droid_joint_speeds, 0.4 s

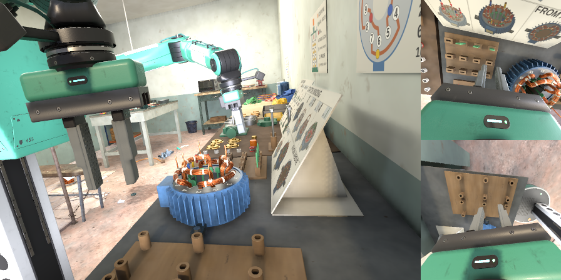R joints 104 60 -101 105 -83 89 -61, 568 -343 1033, 1 0 -100, -96 -26 -1, 32. L joints 104 35 -114 93 94 -69 56, 660 183 966, 14 0 -99, -1 -100 0, 21. Torso joints 634. Base. Camera 749 -570 1122, -25 94 -23, 97 22 -13

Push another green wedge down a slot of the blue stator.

[0.00, 0.00, 0.00, 0.00, 0.00, 0.00, 0.00, 0.70, -0.10, 0.28, -0.04, -0.22, 0.00, 0.07, -0.48, 0.81, 0.001, 0.000, 0.000, 0.000]
